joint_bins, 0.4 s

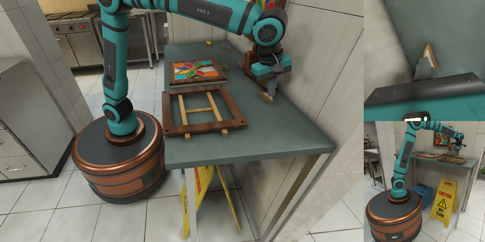R joints 31 15 90 8 62 -125, 752 -387 888, 26 -1 -97, -97 0 -26, 0. Camera 396 -921 1232, 4 78 -63, 99 -10 -6

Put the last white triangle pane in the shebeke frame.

127 125 124 127 135 130 3
